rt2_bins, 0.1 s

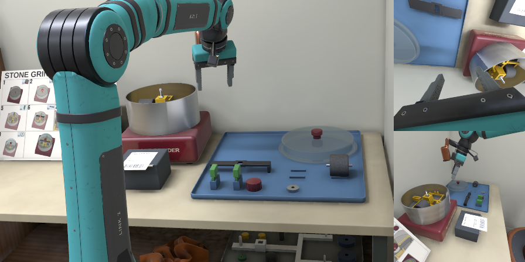R 676 -346 991, 39 0 -92, 2 100 1, 74. Camera -727 -94 1369, 93 -13 -34, -17 -98 -11

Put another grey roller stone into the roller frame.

0 119 117 126 128 127 106 82
